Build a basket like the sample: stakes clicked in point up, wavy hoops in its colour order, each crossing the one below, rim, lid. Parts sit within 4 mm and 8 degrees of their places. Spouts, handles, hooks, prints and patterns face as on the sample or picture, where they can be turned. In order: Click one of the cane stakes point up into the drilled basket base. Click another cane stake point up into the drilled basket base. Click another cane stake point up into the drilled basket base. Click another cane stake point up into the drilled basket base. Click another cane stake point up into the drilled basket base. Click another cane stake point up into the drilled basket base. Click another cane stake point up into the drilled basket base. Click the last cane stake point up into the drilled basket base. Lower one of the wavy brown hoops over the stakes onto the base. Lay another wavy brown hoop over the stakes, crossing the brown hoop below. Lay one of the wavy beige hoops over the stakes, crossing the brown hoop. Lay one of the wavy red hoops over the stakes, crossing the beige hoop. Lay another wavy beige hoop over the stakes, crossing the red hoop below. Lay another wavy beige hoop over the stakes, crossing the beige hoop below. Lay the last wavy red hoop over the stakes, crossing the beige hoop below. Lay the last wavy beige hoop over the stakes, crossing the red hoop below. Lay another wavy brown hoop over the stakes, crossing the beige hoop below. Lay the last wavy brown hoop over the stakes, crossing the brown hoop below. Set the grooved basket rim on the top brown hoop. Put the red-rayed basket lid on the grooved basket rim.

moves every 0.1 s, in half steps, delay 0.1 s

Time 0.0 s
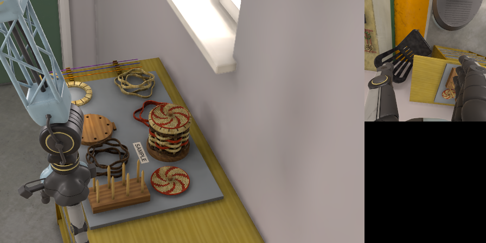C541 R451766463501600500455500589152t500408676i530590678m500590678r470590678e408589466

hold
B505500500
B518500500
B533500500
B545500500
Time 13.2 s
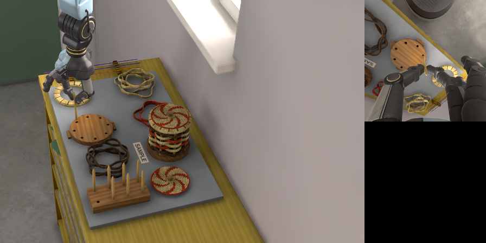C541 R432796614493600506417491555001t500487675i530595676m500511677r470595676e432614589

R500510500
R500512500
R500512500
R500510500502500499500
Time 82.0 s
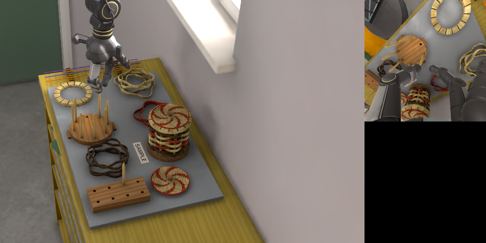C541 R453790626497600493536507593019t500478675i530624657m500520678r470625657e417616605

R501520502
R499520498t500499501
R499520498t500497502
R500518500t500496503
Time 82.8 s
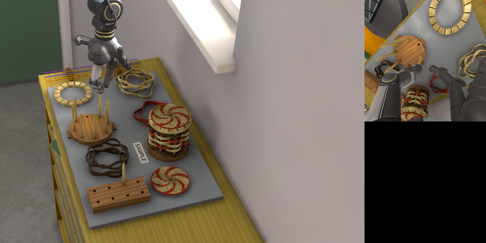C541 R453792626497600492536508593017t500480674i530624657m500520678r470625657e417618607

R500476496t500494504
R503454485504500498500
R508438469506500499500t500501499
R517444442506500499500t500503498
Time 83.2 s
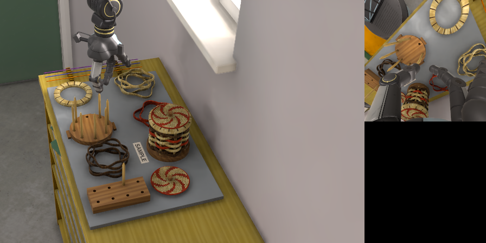C541 R454786624498600494536506593022t500474678i530624657m500520678r470625657e417609601

R524458417504500500500t500503498
R528474402504500498500
R528486397505500497500
R527496396506500499500
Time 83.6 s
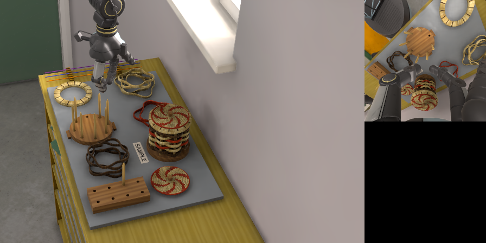C541 R459778606500600498536502593019t500477676i530624657m500520678r470625657e425600585

R530502394504500500500
R530508394504502500500
R528512395505502497500
R528516397505500497500
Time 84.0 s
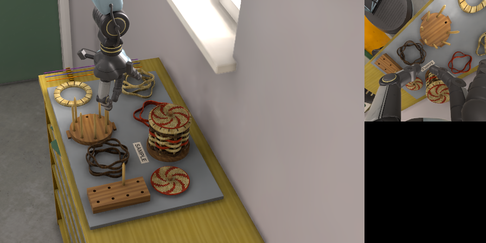C541 R465778584501600502537498593019t500478676i530624657m500520678r470625657e437598565

R529518397506500499500
R528522397506500499500
R527526396505500497500
R525532401505500497500
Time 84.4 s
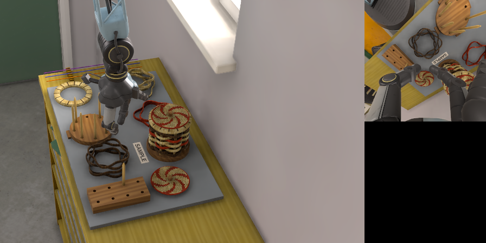C541 R471783561502600506536493593019t500478676i530624657m500520678r470625657e448602542

R525534410
R519534433504500498500
R512530458504500498500
R504516482
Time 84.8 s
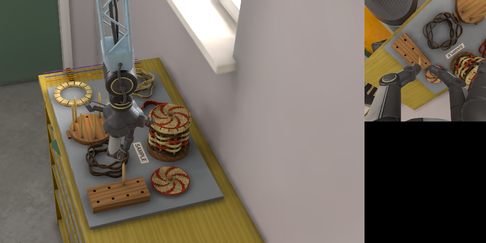C541 R476790544503600509536490593019t500478676i530624657m500520678r470625657e455608525

R500504496
hold
hold
hold
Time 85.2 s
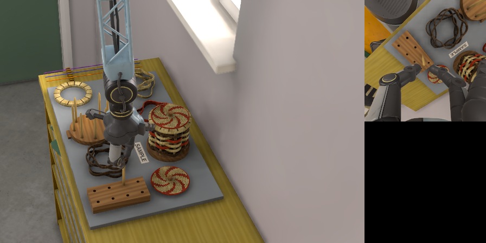C541 R476791543504599510536490593019t500478676i530624657m500520678r470624657e455609524

R500518500500502500500
R499536498
R499542498
R502536499
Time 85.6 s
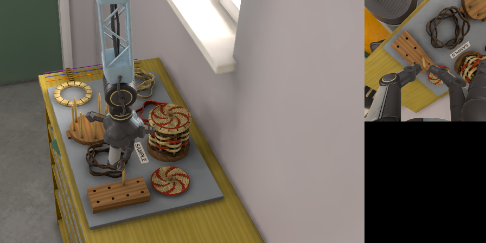C541 R476796543504599509537490592019t500478676i530624657m500520678r470624657e458614524

R498526501
R498518501
R500510500
hold
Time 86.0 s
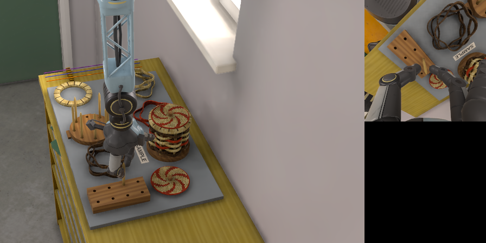C541 R476801543504599510537490592019t500478676i530624657m500520678r470624657e460619525

hold
hold
Rt500504500m500497500
R500502500t500505500m500496500
Rt500505500m500495500
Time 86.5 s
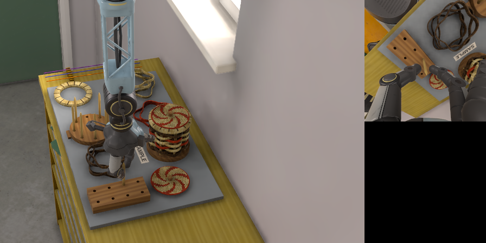C541 R476802543504599510537490592014t500480676i530624657m500518678r470624657e460619525

Rt500505500m500495500
Rt500505500m500495500
Rt500505500m500495500
Rt500503500m500499500
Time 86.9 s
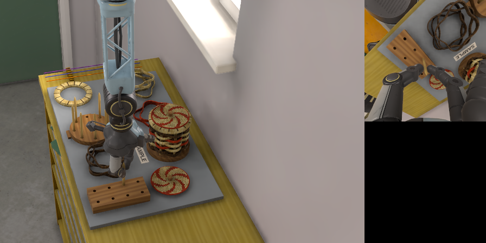C541 R476802543504599510537490592005t500485676i530624657m500513679r470624657e460619525

Rt500507497i500497502m500488495r500499501
Rt500515493i500494505m500477488r500495504
Rt500521489i500493506m500468482r500491507
R500496500i500492506r500492506
R500478500t500520490i500492506m500469483r500492506
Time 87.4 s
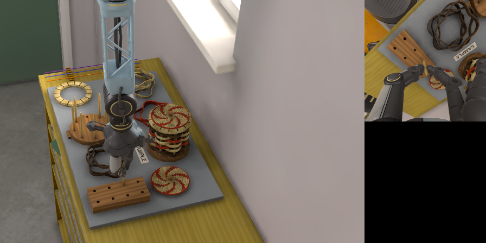C541 R476802543504599510537490592001t500487675i530617663m500512677r470617664e460619525

R500458500i500492506r500492505
R497436504i500492505r500492505
R493424513501498502500i500492505r500492505
R486420534501496502500i500492505r500492505
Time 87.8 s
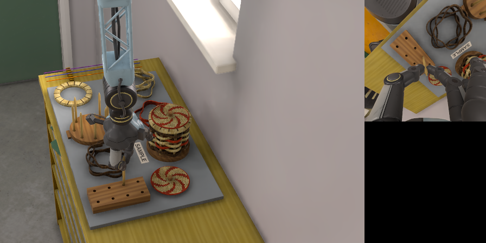C541 R475791543504599510537489592001t500487675i530608670m500512677r470608669e454607524

R476426553500494500500i500492505r500492505
R467436571500494500500r500492504
R461446581498494501500
R460456587498494501500
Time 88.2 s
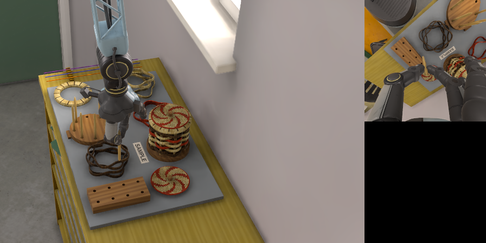C541 R469775558504599510532489594001t500487675i530599675m500512677r470598675e445594536

R461464590500494500500r500497501
R458474592501494502500
R456480593501494502500
R457486595500494500500e458488583
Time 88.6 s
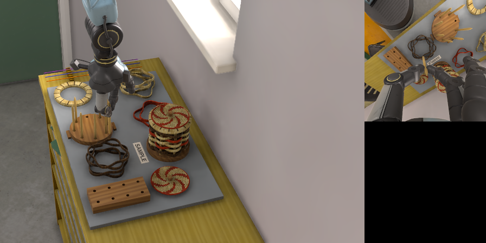C541 R460769578503599510528489595001t500487675i530599675m500512677r470595676e436588551

R457492595500494500500e457496586
R455502596500494500500e463504580
R457510595500494500500e466512577
R458522592500494500500e471524578
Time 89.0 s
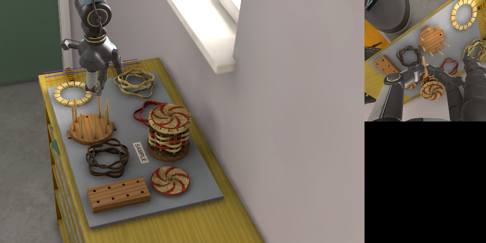C541 R452768596503599510525490596001t500487675i530599675m500512677r470595676e427589569

R459534589500494500500e476532576
R463550580500494500500e487548575
R468566569502494499500e496562570
R479580550502494499500e512574557
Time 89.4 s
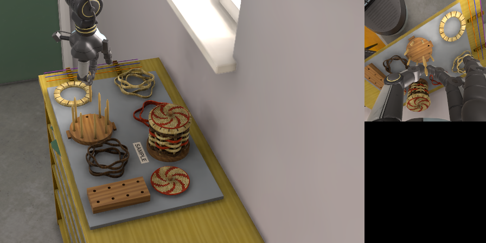C541 R443777615502600510520490597001t500487675i530599675m500512677r470595676e423599586

R486586530502494499500e522578543
R493572513
R496550502
R499524498
